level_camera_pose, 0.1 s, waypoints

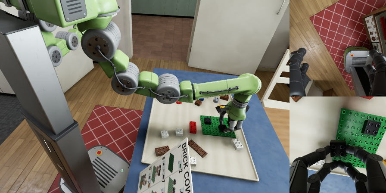R 400 651 545, 0 100 0, -9 0 100, 25, tips 18 -19 146, 18 21 146, -18 4 146, -18 -5 145. L -349 583 1234, 0 100 0, 81 0 -59, 126, tips 18 74 147, 18 -74 147, -18 -74 147, -18 74 147. Base. Camera 1580, 1 65 76, 100 -1 0
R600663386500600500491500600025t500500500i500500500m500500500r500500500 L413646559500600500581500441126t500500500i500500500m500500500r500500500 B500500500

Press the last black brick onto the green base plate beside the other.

R605666400500600500508500600010t500530484i500455473m500460467r500540468
